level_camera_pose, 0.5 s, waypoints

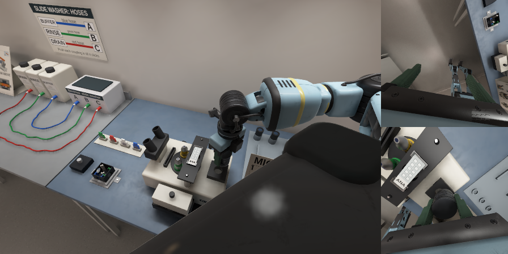R 110 484 353, 0 100 -1, 76 0 65, 47. L -444 246 12, 0 100 0, 85 -1 53, 110. Base. Head -32 44. Camera 652, 0 69 72, 100 0 0
R528621338500600499576500565047 L389562253500600500585499553110 B500500500 E500500

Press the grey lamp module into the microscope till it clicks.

R525624336500600499576500565037 E499500
